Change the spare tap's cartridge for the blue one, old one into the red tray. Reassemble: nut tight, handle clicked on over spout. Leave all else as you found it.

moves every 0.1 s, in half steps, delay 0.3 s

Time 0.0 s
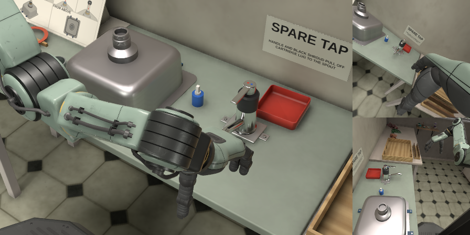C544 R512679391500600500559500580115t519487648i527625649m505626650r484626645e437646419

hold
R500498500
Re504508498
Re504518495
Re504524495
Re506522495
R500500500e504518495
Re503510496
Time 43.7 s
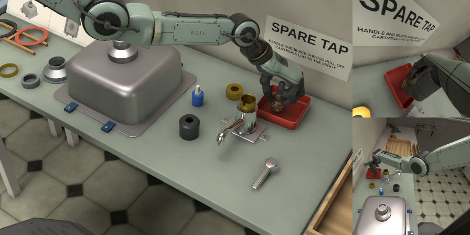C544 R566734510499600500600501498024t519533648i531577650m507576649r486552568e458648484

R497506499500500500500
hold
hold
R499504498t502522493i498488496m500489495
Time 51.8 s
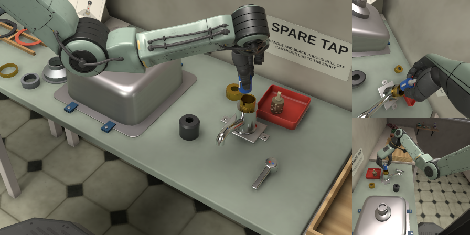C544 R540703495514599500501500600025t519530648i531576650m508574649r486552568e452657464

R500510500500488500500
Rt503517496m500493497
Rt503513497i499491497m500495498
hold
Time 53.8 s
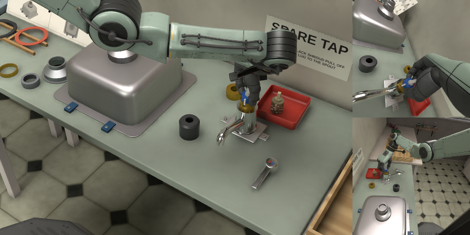C544 R543715494508600504474498596026t520529648i531575650m508574649r486552568e468640464

hold
hold
R500504500t501510498i499494498m500497499
R500502500t500499500i500500499m500499500
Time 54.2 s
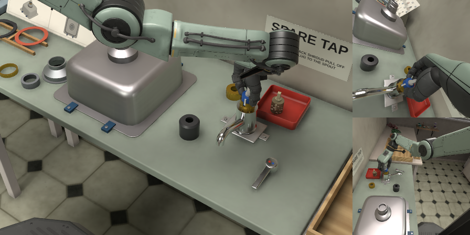C544 R543715494508600505470498595025t520530648i531576650m508574648r486552568e469639464

Ri500501500m500501500
hold
Rt499500500i500501500m500502500
Rt500499500i500501500m500502500
Rt500496500i500506500m500507501r500500501
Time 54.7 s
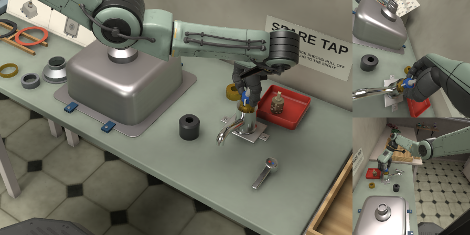C544 R543715494508600505470498595028t520528649i531577650m508574648r486551568e469639464

R500498500t500492500i500513500m500515501r500498505
R498476501t500491500i499516500m500521502r500499506
R499452503t500490500i499513500r500499506
R497436513498508501500t500490500i499510500m500511500r500499506
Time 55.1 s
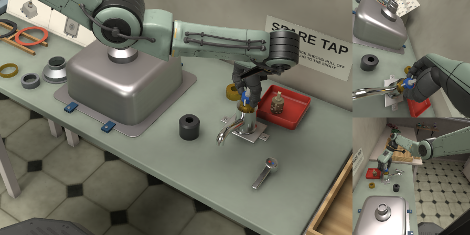C544 R543715494508600504470498595035t520525649i531581650m508578648r486551568e469639464

R497430524497518504500t500489500i500509500m500508500r500499505
R494452550498524505500i500507500m500507500r500499504
R494482580500528504500t500497500
R492518590500530504500
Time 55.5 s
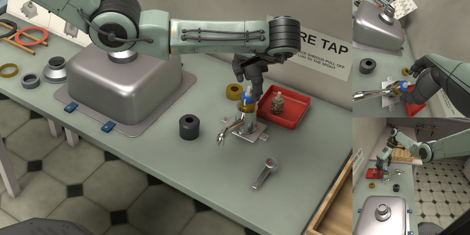C544 R543704496508600503474499597065t520513649i530597650m508598650r486549577e465644465

R492542585500530504500t500501500
R493560573500528504500t500501500
R494574559499528503500
R498584544499530503500
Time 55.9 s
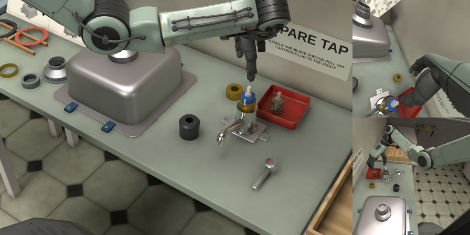C544 R541703512505600501496499600076t520508649i531603650m508603650r486549579e459649473

R498590530501528502500
R497578517501524502500
R498556505501518502500
R500530500500510500500
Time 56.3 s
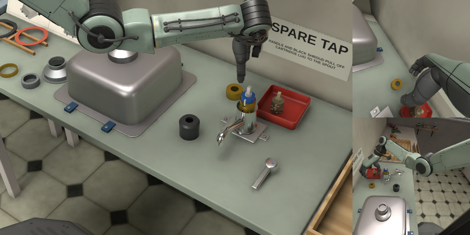C544 R540719524501600499517500598075t520509649i531603650m508603650r486549579e455652478

R500512500
R500502500
hold
hold
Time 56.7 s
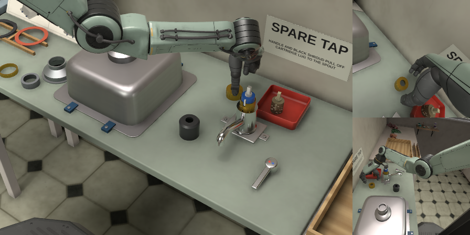C544 R540729525499600500528501596075t520509649i531603650m508603650r486549579e455653478

R491524509t500503500i500497500m500497500
R484548517t500505500i500495500m500495500
R487556514i500495500m500495500
R496546506t500504500i500495500m500495500
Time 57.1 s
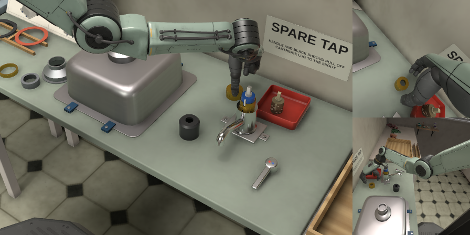C544 R540730526500600500528500596075t520509649i531603650m508603650r486549579e454653478

R501528502t500504500i500495500m500495500
Rt500504500i500495500m500495500
Rt500504500i500495500m500495500
Rt500504500i500495500m500495500
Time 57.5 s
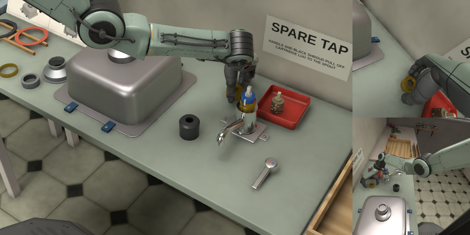C544 R538741528499600499528501596064t520514649i530597650m508597650r486549579e458650480

Rt500504500i500495500m500495500
Rt500504500i500495500m500495500
Rt500504500i500495500m500495500
Rt499504500i500495500m500495500
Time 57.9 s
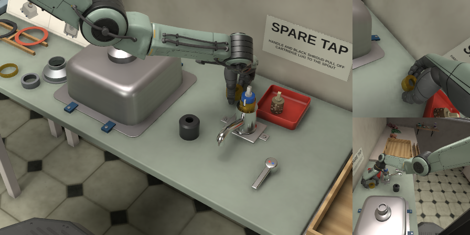C544 R538742528500600500528501596052t520519649i530590650m508591650r486549579e458650480

Rt499504500i500495500m500495500
Rt499500500i500501500m500499500
Rt501506499i500498499m500498499
Rt501513498i500495499m500496498r500500497
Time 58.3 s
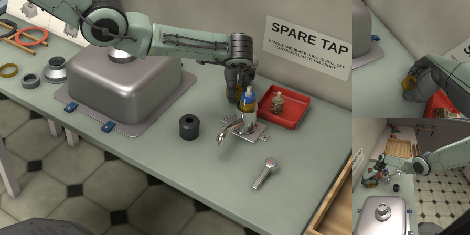C544 R538742528500600500528500596044t520522649i531585650m508585650r486549579e458650480

R500496500t502517497i499492499m500493498
R499490498r500500496
R501470493502498499500t501516497i499491498m500492498r500500497
R502446486500496500500r500500497
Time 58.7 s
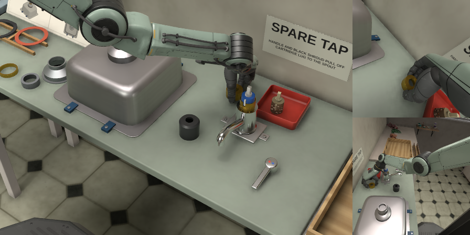C544 R538742528500600500528501596041t520524649i531585650m508584650r486549578e457650480

R504422469500492500500r500500497
R508410453500490500500r500501497
R510408441500490500500
R510410436499490503500r500501497
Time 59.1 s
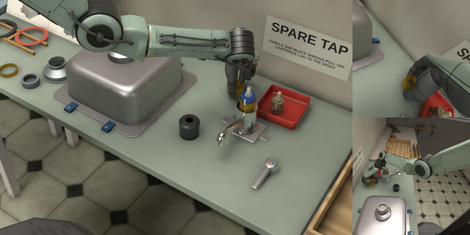C544 R538733526500600500526500597040t520524649i531584650m508584650r486549574e453654477

R510412432499490503500
R513416428501490502500r500501497
R513424421501488502500
R513440419498490501500
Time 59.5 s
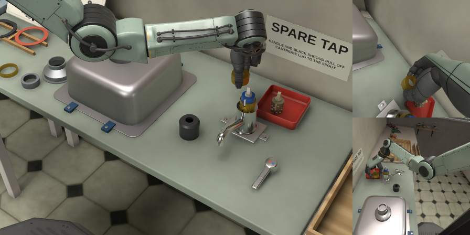C544 R540715515501600500520500598040t520524649i531584650m508584650r486550571e453655473

R509482439498492501500
R505522466499494503500
R503526487
hold
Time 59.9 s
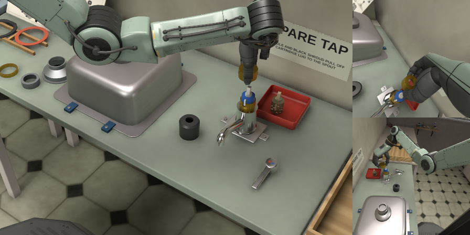C544 R542700498501600500512500599040t520524649i531584650m508584650r486551568e458651465

hold
hold
hold
hold
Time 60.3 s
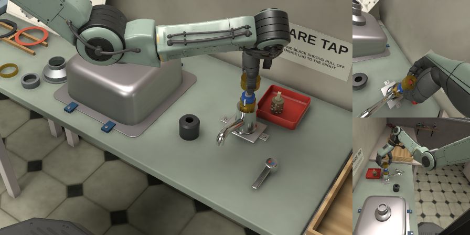C544 R543703493500600500509500600040t520524649i531584650m508584650r486551568e460650463

hold
R499514503
R499528503
R498536501
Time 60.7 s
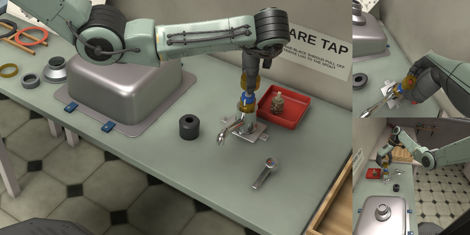C544 R543703493500600500509500600040t520524649i531584650m508584650r486551568e459650463

R500536500
R500532500
R500524500
R500522500
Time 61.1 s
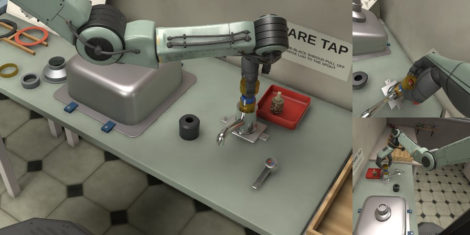C544 R543708494500600500509500600040t520524649i531584650m508584650r486551568e459650464

R500520500
R500512500
hold
hold
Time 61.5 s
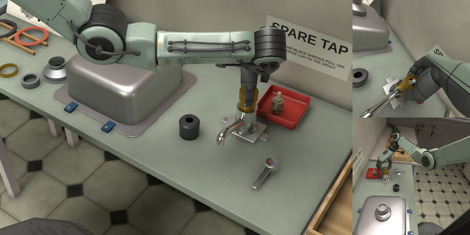C544 R543715494500600500509500600040t520524649i531584650m508584650r486551568e460649464

R500506500500524500500
R500506500500550500500
R498506501500564500500
R498506501500570500500
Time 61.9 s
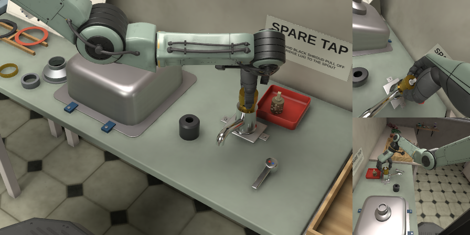C544 R543715494500600500512500599040t520524649i531583650m508583650r486551568e458651464

R498506501500572500500
R498506501499564498500
R498506501499550498500
R498506501500528500500t503517497r500501499
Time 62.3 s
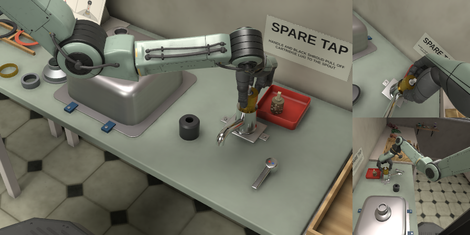C544 R543715494500600500557500582040t519524649i531583650m508583650r486551568e443663465

R498506501500510500500
hold
hold
R499504503t501508499i499496499m500496499
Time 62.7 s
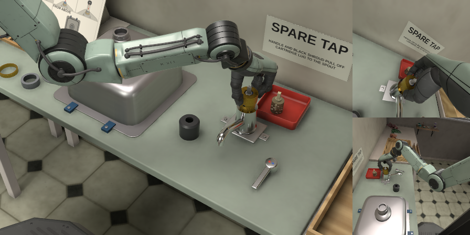C544 R543715493500600500579500562040t519524649i531583650m508584650r486551567e437666467

R499504503501498502500t499500500i500499500m500499500
R500504504499498503500t500499500i500501500m500501500
R503506505497498504500
R509508509495500507500t500501500i500502500m500502500
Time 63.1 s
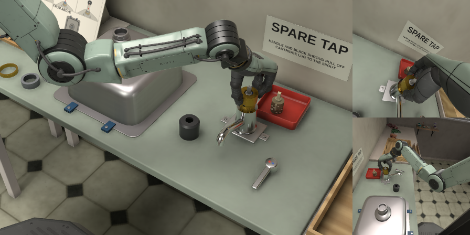C544 R543715494500600500578500562042t520522649i531584650m508584650r486552567e437666467

R518508513492502511500t501500500i500502500m500502500
R525510519489502513500t501498500i500505500m500505500r500500501
R527510522487502514500t501498499i500510500m500510500r500498506
R515508526493502508500t500500499i500512500m500512500
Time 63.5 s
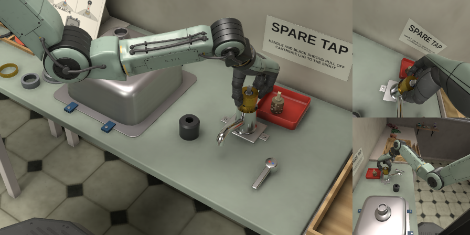C544 R544717495494600496578507562051t519515649i531585650m508585650r486552567e442663468

R504504529t500502500i500512500m500513500r500499506
R506498542t500504500i500509500m500509500r500499506
R517498547r500499506
R534500536t497507500
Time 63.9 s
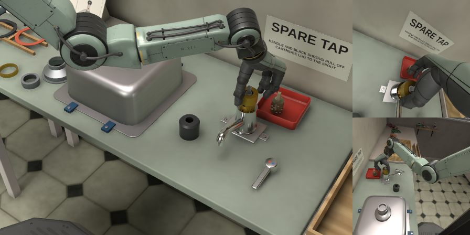C544 R546718498487599490578516560074t520503648i531596650m508596650r486550573e448659471

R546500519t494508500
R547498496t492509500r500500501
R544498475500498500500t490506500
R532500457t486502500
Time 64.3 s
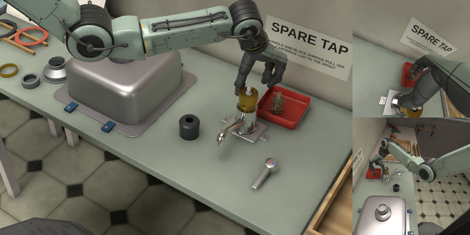C544 R551718507487599490579516560078t526505648i531603650m508603650r486549579e453654476

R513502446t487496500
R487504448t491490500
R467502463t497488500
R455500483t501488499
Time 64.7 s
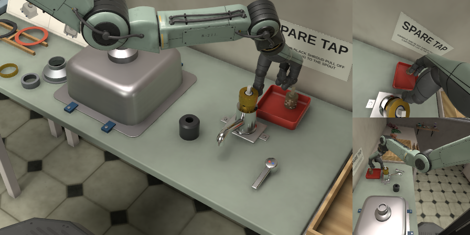C544 R559718502487599490579516560065t518519649i531603650m508603650r486549579e460649475

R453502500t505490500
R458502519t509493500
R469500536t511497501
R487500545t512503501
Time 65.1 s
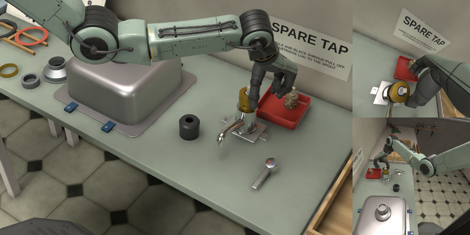C544 R551718495488599490578516561079t508505647i531603650m508603650r486549580e452656470

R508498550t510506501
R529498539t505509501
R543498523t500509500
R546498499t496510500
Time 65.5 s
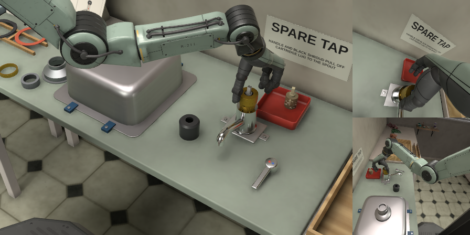C544 R547718503488599490578516561085t523499648i531603650m508603650r486549580e449658474

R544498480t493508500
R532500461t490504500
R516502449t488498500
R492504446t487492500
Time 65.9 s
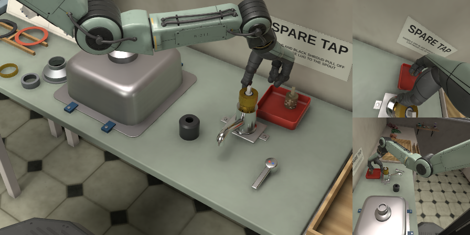C544 R556718506487599490578516560072t530512648i531603650m508603650r486549580e458650476

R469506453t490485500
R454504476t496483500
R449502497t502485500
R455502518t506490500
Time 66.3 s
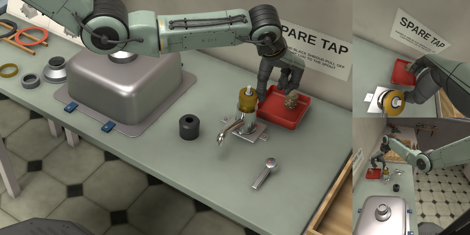C544 R557718496487599490578516560068t513516648i531603650m508603650r486549580e457651471

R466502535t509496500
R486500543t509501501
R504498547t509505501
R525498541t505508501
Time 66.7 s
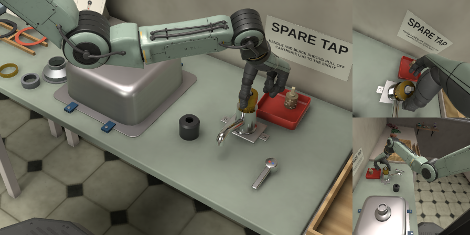C544 R548718497488599490578516561085t511498647i531603650m508603650r486549580e450658471

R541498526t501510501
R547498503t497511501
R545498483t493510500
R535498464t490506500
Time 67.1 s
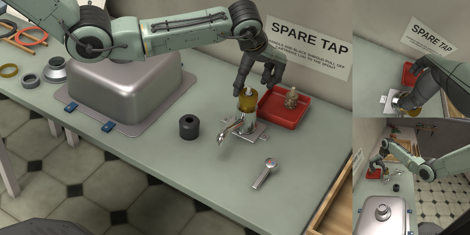C544 R551718507487599490578516560084t528500648i531603650m508603650r486549580e453655476

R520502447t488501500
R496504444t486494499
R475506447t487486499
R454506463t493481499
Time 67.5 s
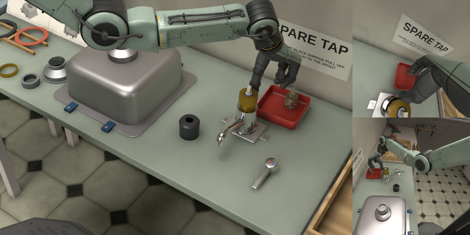C544 R558718504487599490579516560065t527519649i531603650m508603650r486549580e459649475

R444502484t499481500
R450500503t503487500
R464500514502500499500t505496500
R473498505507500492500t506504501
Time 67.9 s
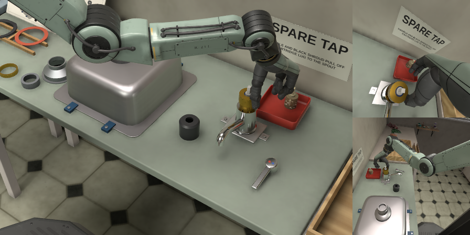C544 R551718494487599490578516560078t512506648i531603650m508603650r486549580e452656470

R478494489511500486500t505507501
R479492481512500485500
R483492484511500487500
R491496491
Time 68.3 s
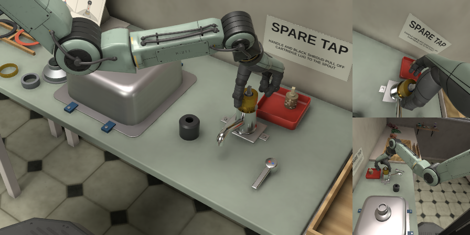C544 R545718496492599493579510561080t517504648i531603650m508603650r486549580e445661470

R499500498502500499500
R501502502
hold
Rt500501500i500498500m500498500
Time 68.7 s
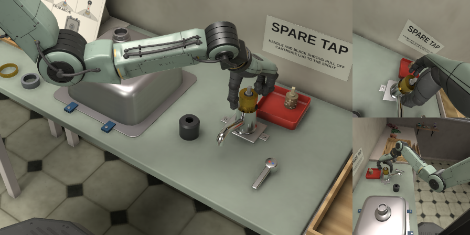C544 R543716493500600500579500561076t519508649i531603650m508603650r486549580e437667467

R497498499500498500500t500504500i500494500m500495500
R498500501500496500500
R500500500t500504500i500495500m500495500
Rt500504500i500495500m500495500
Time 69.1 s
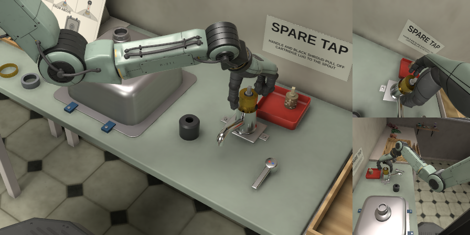C544 R543716493500600500579500561075t519508649i531602650m508602650r486549580e437667467

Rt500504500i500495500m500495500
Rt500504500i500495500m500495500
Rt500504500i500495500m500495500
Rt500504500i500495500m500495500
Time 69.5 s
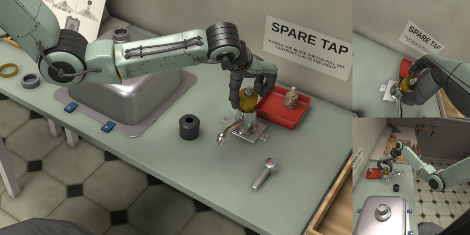C544 R543716493500600500578500563063t519513649i531595650m508596650r486549580e437666467

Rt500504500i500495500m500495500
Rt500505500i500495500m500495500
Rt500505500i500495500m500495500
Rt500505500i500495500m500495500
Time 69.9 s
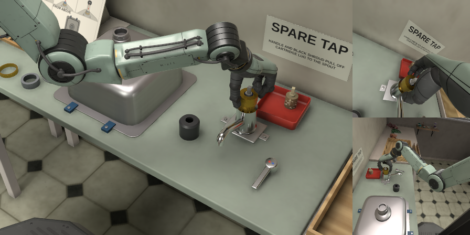C544 R543716493500600500578500563050t519519649i531588650m508589650r486549580e437666467

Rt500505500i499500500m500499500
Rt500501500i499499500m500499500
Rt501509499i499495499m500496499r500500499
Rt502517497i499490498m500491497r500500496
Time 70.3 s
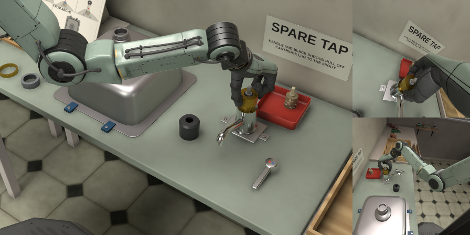C544 R543716493500600500578500563043t519523649i531585650m508585650r486549580e437666467

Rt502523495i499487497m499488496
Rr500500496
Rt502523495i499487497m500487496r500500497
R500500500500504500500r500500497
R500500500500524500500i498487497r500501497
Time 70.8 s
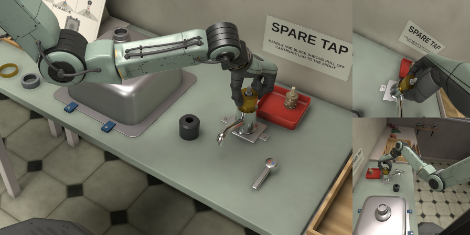C544 R543716493500600500578500563039t519525649i531584650m508584650r486549576e437666467

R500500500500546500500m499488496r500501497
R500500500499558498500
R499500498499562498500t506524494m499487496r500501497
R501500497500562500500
